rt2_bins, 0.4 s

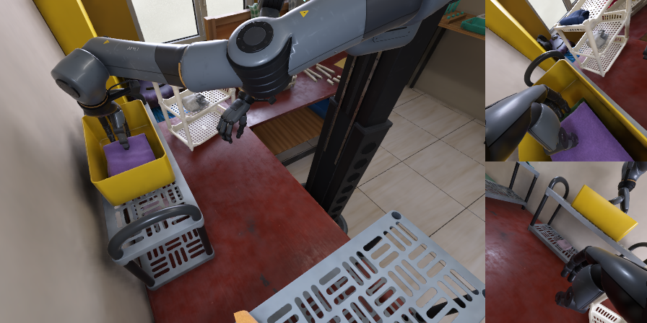R 334 -103 136, 17 12 -98, 90 37 20, 29, tips 17 24 124, 26 69 125, 6 69 125, -15 69 121. L 663 -23 303, 1 26 -97, -14 96 25, 40, tips 17 -18 123, 26 -75 124, 6 -75 124, -15 -75 121. Base. Camera 500 534 743, -19 -63 -75, -94 33 -3

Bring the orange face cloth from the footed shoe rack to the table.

0 128 128 128 128 128 128 179 128 128 128 128 128 128 128 128 128 128 128 128 129 122 129 116 129 129 153 128 127 128 128 129 129 128 128 128 128 128 128 128 128 128
